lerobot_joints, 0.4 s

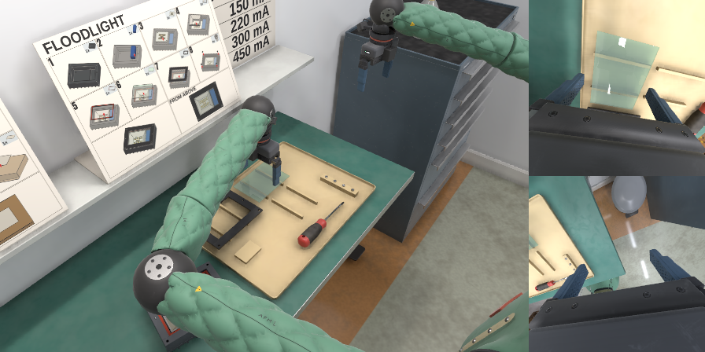R joints 106 60 -85 98 -79 107 -139, 759 -411 235, 0 0 -100, 0 -100 0, 110. L joints 90 23 -84 88 90 -96 -16, 834 -19 54, 0 0 -100, -99 -14 0, 110. Torso joints 459. Camera 150 557 863, 56 -48 -68, -67 -75 -2
{"right_j1.pos": 106.3, "right_j2.pos": 59.5, "right_j3.pos": -85.3, "right_j4.pos": 98.3, "right_j5.pos": -79.2, "right_j6.pos": 106.9, "right_j7.pos": -139.4, "right_grip.pos": 100, "left_j1.pos": 90.5, "left_j2.pos": 22.9, "left_j3.pos": -84.0, "left_j4.pos": 88.1, "left_j5.pos": 89.8, "left_j6.pos": -95.9, "left_j7.pos": -16.5, "left_grip.pos": 100, "t1.pos": 459.2}

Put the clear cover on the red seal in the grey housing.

{"right_j1.pos": 106.3, "right_j2.pos": 59.5, "right_j3.pos": -85.3, "right_j4.pos": 98.3, "right_j5.pos": -79.2, "right_j6.pos": 106.9, "right_j7.pos": -139.4, "right_grip.pos": 100, "left_j1.pos": 89.4, "left_j2.pos": 22.7, "left_j3.pos": -84.3, "left_j4.pos": 88.5, "left_j5.pos": 88.9, "left_j6.pos": -95.1, "left_j7.pos": -16.1, "left_grip.pos": 100, "t1.pos": 459.2}
